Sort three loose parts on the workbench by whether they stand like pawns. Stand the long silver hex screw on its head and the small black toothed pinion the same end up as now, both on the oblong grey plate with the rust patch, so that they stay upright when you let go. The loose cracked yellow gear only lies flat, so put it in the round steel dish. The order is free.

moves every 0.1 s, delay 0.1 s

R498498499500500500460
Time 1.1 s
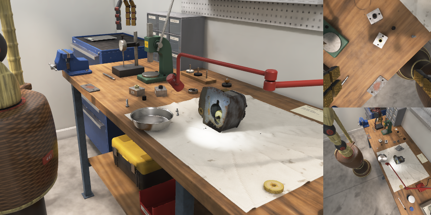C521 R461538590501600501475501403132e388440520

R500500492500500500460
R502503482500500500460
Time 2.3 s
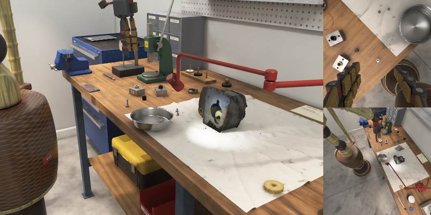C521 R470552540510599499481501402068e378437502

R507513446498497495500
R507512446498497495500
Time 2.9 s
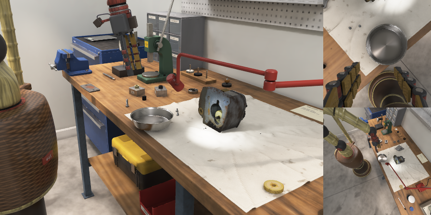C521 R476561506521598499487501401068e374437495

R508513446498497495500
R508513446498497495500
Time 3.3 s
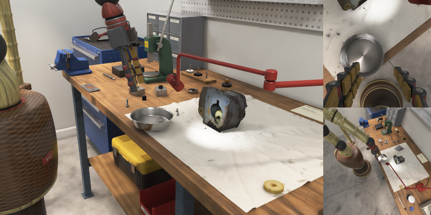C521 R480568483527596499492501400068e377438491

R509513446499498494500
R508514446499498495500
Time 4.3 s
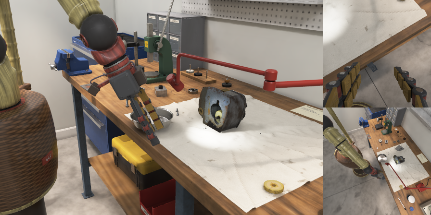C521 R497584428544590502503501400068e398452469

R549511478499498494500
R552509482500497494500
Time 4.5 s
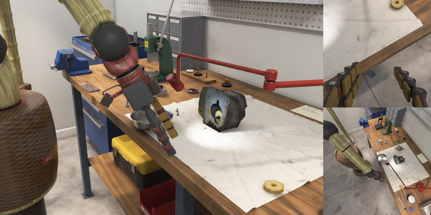C521 R507587422547588503504501400068e404457464

R553509483500497494500
R553509483500498494500
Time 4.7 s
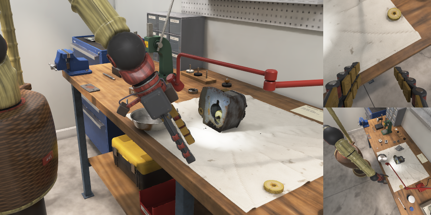C521 R518589418550586504507501400068e412463460

R553509484499498494500
R553509484499498495500
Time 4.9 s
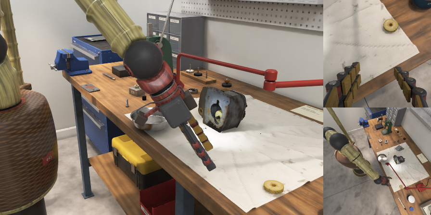C521 R530592414553585505508501400068e419470456

R552509485500499496500
R550509485500499497500
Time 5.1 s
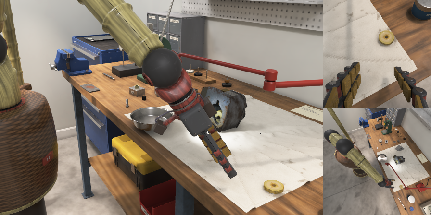C521 R541594410555583506510500400068e426477452

R541507488
R530504492
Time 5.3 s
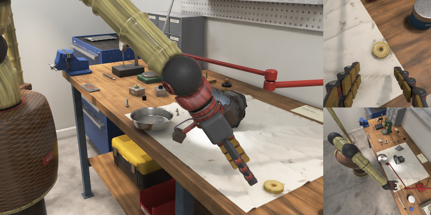C521 R551596406556583506510500401068e433484449

R517501497
R507499501
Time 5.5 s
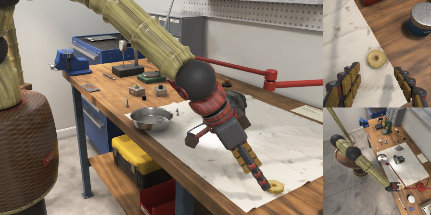C521 R557598404556583506510500401068e437489447

hold
hold
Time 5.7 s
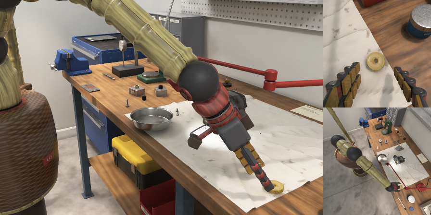C521 R558598404556582506510500401068e438490447

hold
hold
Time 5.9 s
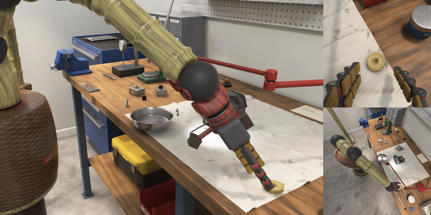C521 R558598405557582506510500401068e438490447

R499498501
R499496501
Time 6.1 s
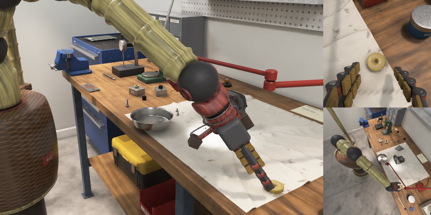C521 R558598405557582506510500401068e438490447

hold
hold
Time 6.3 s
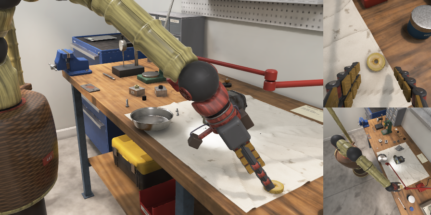C521 R558597405557582506510500401068e438490447

hold
R506501503
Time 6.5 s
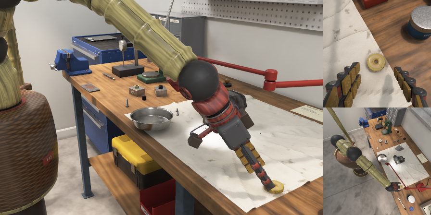C521 R558597405557582506510500401068e438490447

R513504504
R517509504
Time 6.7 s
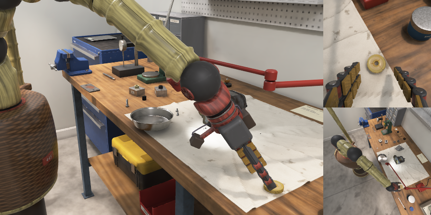C521 R560598405557582506510500401068e439491447

R517510503500500499488
R512508503
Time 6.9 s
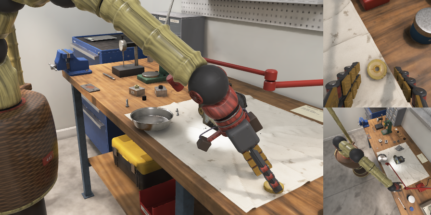C521 R564600406557582506510500401068e442494447

R506505502
R501501501
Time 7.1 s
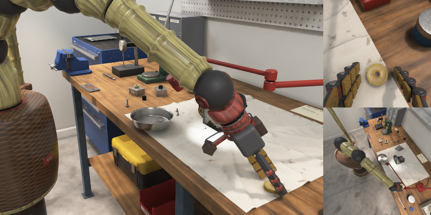C521 R567603406557582506511500401068e444498447

R499499501
hold
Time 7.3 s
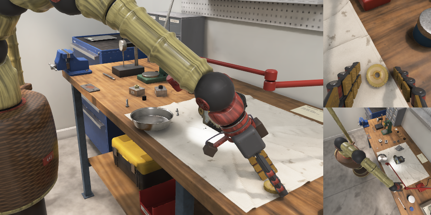C521 R567603406557582506510500401063e444499447

R499498501500500500479
hold
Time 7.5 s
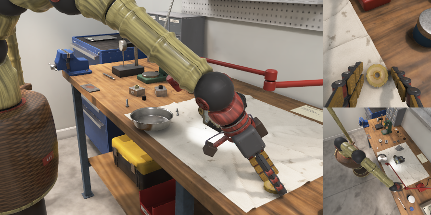C521 R567603406557582506510500401055e444499447

hold
hold
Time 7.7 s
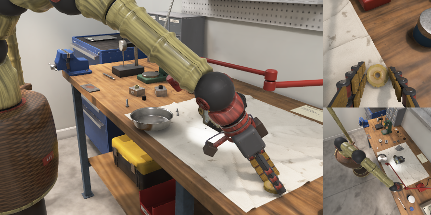C521 R567603406557582506510500401044e444499447

hold
hold
R499498501500500500492
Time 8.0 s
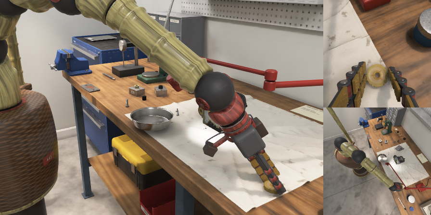C521 R567603406557582506510500401044e444499447

hold
hold
hold
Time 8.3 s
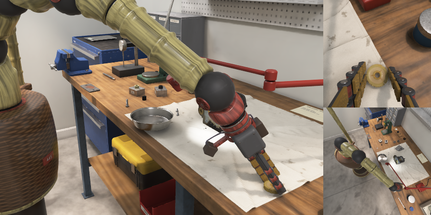C521 R567603406557582506510500401044e444499447

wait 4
R498498501
hold
hold
hold
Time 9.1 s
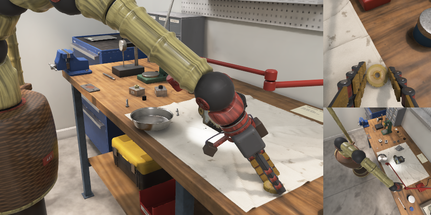C521 R567603406557582506510500401044e444498447

R497489501
R493480503
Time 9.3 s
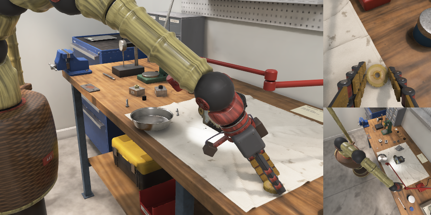C521 R567603406557582506510500401044e444499447

R480478511
R466485519
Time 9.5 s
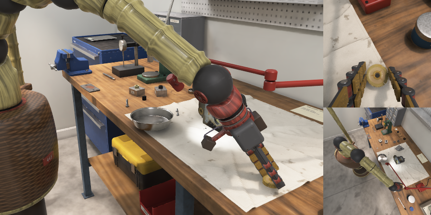C521 R565598407557582506510500401044e443495447

R456492524
R452497526
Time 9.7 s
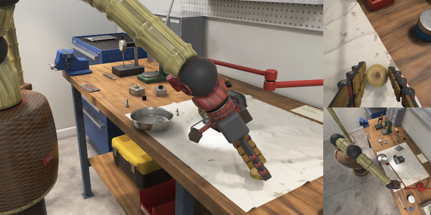C521 R557596411558581506510500401044e438488450

R451503527
R452505527
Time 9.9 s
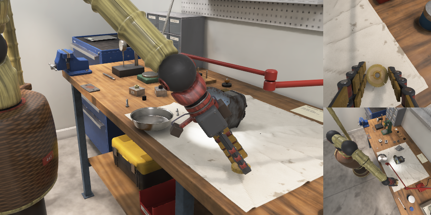C521 R546596417558581505510500400044e431482454

R452505527
R452504528
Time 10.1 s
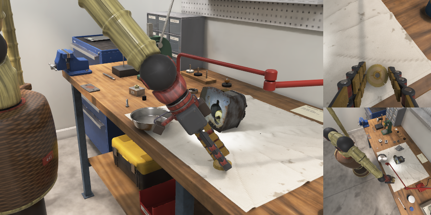C521 R536597422558581505510500400044e424477457

R453502531
R455500534
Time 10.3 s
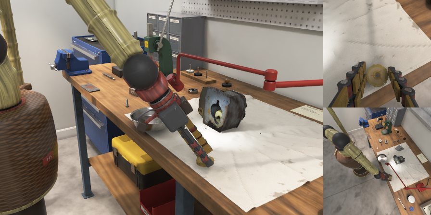C521 R525598428558582506510500400044e417474461

R458497536
R461494538
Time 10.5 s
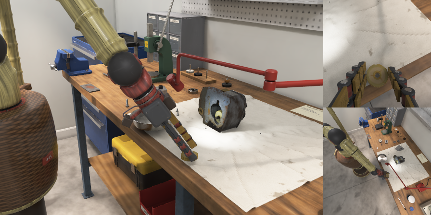C521 R516598436558582505510500400044e410471466

R465490541
R468487544
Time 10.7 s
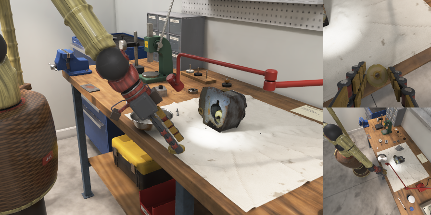C521 R508597444558582505510500400044e402468471

R473483546
R478480547
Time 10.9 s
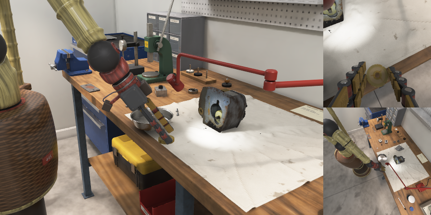C521 R501594454558582505510499400044e395465477

R482479548
R484480549
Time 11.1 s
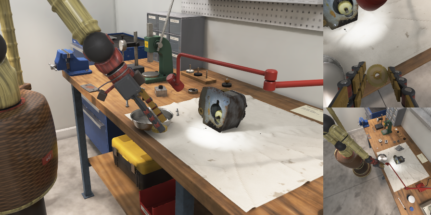C521 R497590464557582505510499400044e388461482

R485483550
R486487550
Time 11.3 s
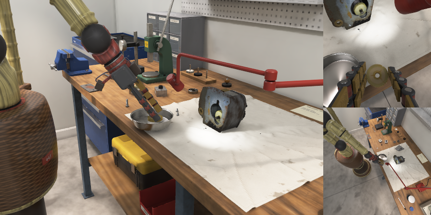C521 R493586475557582505510499400044e383456486

R490497547
R493506541
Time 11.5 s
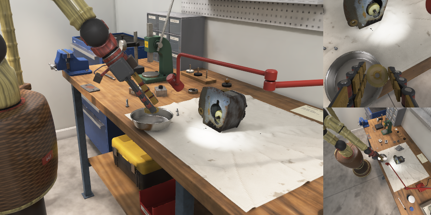C521 R490584485557582505510499400044e380453489

R496510530
R498506519
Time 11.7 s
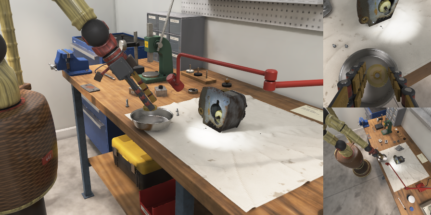C521 R489587494557582505510500400044e379453491

R498502508
hold
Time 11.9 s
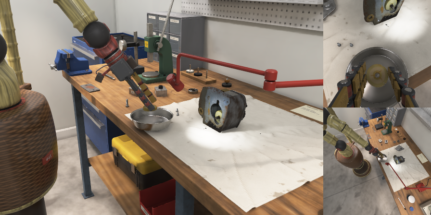C521 R489588497557582506510500401044e380454492

hold
hold
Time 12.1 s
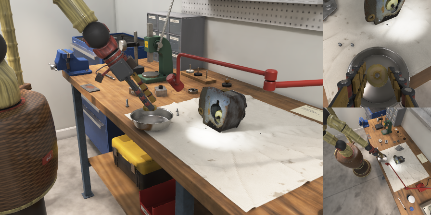C521 R489588497557582506510500401044e379455492

hold
hold
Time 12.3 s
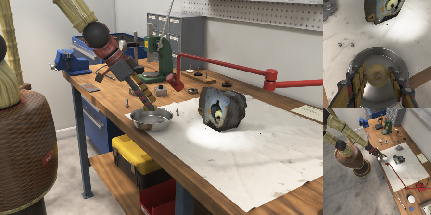C521 R489588497557582506510500401044e379455492

R499499499
R499499498
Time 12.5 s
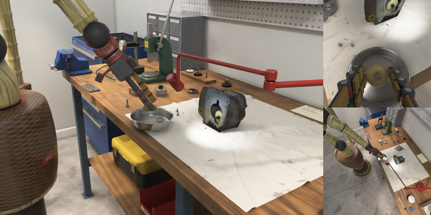C521 R489588497557582506510500401044e379454492

hold
hold
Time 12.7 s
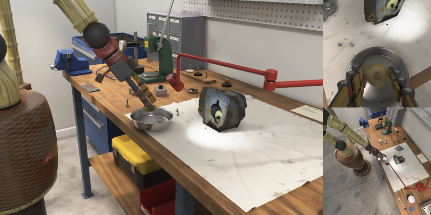C521 R489589497557582506510500401044e379455492

hold
R499507500499500500500
R500516500
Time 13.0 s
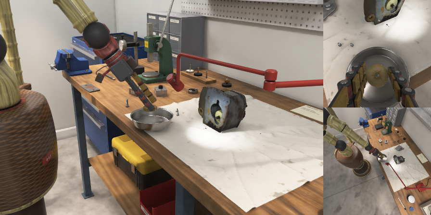C521 R489589497557582506510500401044e379455492

R500521500
R499519500
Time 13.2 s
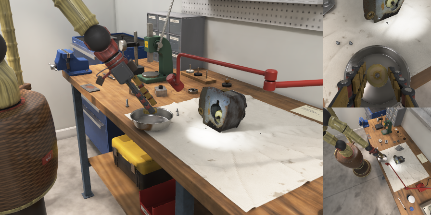C521 R489592497557582505510499401044e381458493

R498514500
R498509499
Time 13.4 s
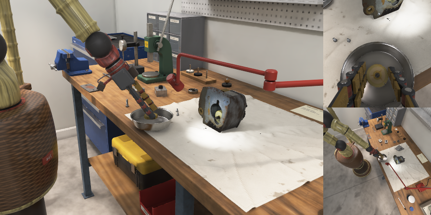C521 R490597497557582506510500401044e381462493

hold
R499500499500500500518
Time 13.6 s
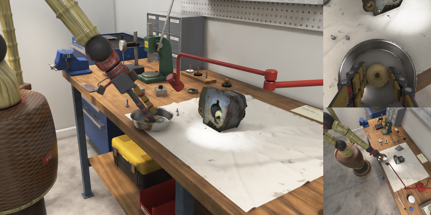C521 R490600497557582506510500401044e380465493

R499499500
hold
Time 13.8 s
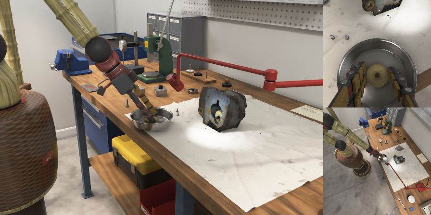C521 R490600497557582506510499401044e380466493

hold
hold
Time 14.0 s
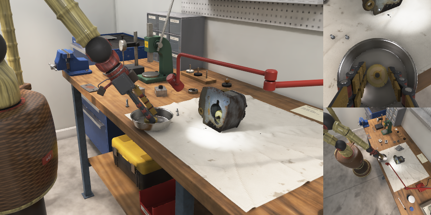C521 R490600497557582505510499401046e381465493

hold
hold
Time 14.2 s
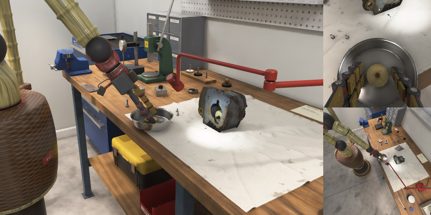C521 R490600497557582505510499401060e381465493

R499498499
hold
hold
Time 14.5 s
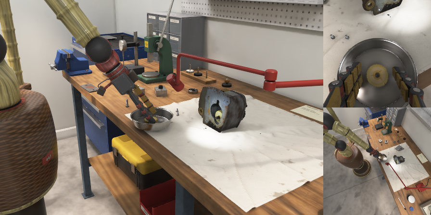C521 R490600497557582505510499401062e381465493

R498487500
R498478500
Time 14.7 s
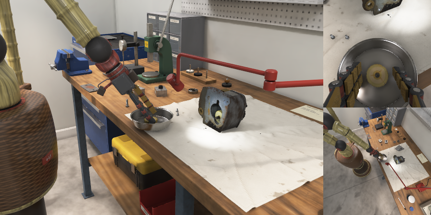C521 R490600497557582505510499401062e381465493

R499482500
R499494500
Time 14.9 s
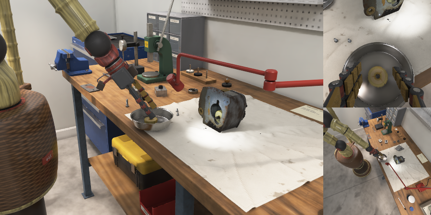C521 R489595497557582505510499401062e380461493

hold
hold
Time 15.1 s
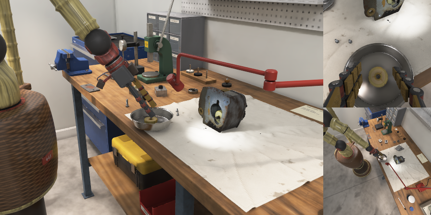C521 R490594498557582505510499401062e381460493

hold
hold
hold
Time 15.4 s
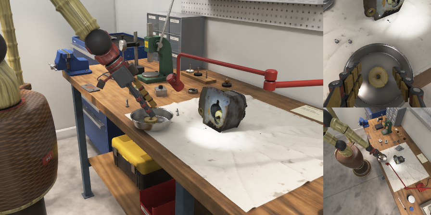C521 R490594498557582505510499401062e381460493

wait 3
R498495503500500500478e499500501
R497484516500499502500
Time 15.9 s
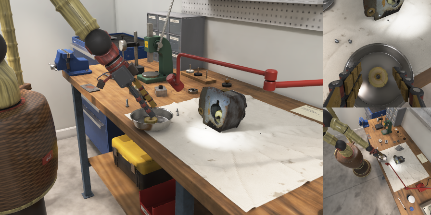C521 R490594498557582505510499401062e381460493

R495478532500497505500
R495485545499494510500e524472513
